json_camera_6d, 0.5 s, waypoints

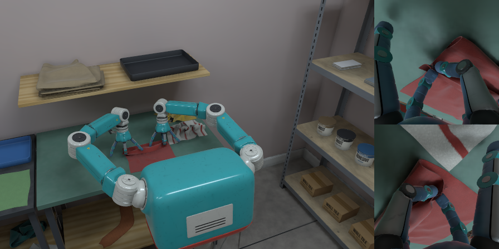R -126 102 1729, 4 92 38, 25 36 -90, 0, tips 0 -7 120, 83 0 119, 0 6 119, -75 0 122. L -322 146 1655, 6 92 38, -25 -36 90, 0, tips 0 6 120, 75 0 122, 0 -6 120, -85 0 118. Base. Camera 1858, 0 -83 -55
{"right": {"position": [-0.126, 0.102, 1.729], "rotation": [0.967, -0.134, 0.216, 0.251, 0.357, -0.900], "gripper": 0.000, "thumb": [0.000, -0.007, 0.120], "index": [0.083, 0.000, 0.119], "middle": [0.000, 0.006, 0.119], "ring": [-0.075, 0.000, 0.122]}, "left": {"position": [-0.322, 0.146, 1.655], "rotation": [-0.966, 0.147, -0.210, -0.250, -0.360, 0.899], "gripper": 0.000, "thumb": [0.000, 0.006, 0.120], "index": [0.075, 0.000, 0.122], "middle": [0.000, -0.006, 0.120], "ring": [-0.085, 0.000, 0.118]}, "base": [0.000, 0.000, 0.000]}

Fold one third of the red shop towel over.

{"right": {"position": [-0.124, 0.103, 1.724], "rotation": [0.967, -0.134, 0.216, 0.251, 0.357, -0.900], "gripper": 0.006, "thumb": [0.000, -0.016, 0.122], "index": [0.092, 0.000, 0.112], "middle": [0.000, 0.014, 0.122], "ring": [-0.089, 0.000, 0.114]}, "left": {"position": [-0.320, 0.148, 1.650], "rotation": [-0.967, 0.147, -0.210, -0.250, -0.360, 0.899], "gripper": 0.018, "thumb": [0.000, 0.019, 0.123], "index": [0.095, 0.000, 0.109], "middle": [0.000, -0.019, 0.123], "ring": [-0.095, 0.000, 0.109]}, "base": [0.000, 0.000, 0.000]}
